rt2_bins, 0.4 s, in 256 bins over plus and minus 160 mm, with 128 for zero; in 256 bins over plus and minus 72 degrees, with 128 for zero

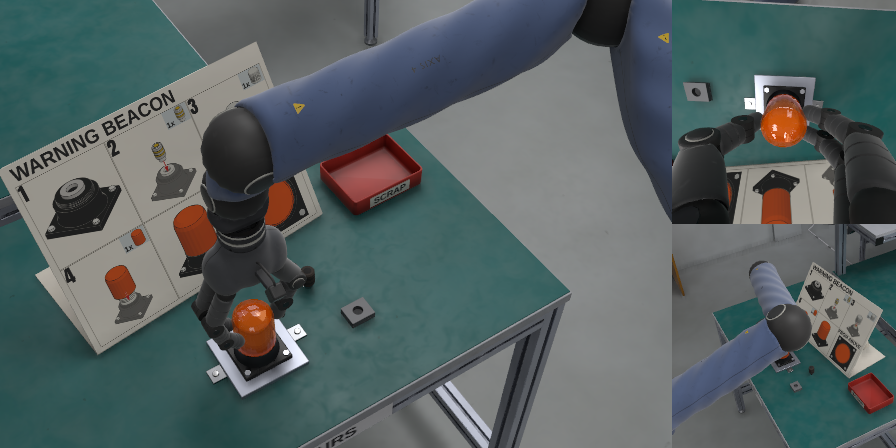R 723 42 88, 0 0 -100, 8 100 0, 47, tips 0 -37 176, 15 32 177, -15 33 178. Camera 89 351 1080, 54 -38 -75, -58 -81 -1

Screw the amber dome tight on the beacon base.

0 128 128 128 128 128 71 201 128 128 128 128 128 128 128 128 128
